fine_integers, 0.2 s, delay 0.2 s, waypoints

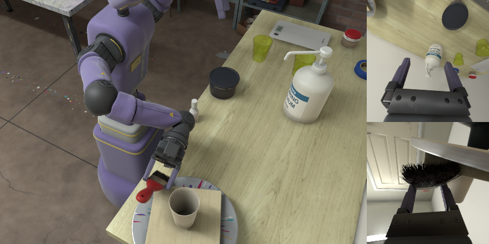R 411 -414 130, 10 -99 -9, 95 12 -28, 47. L 388 22 337, 38 -17 -91, -18 95 -26, 68. Camera 626 -724 801, -27 57 -77, 90 43 0
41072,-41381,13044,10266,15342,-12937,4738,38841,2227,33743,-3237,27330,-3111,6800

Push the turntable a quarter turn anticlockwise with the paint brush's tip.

39198,-46725,13044,7714,16167,-11007,3881,38853,2266,33813,-3238,27319,-3106,6800
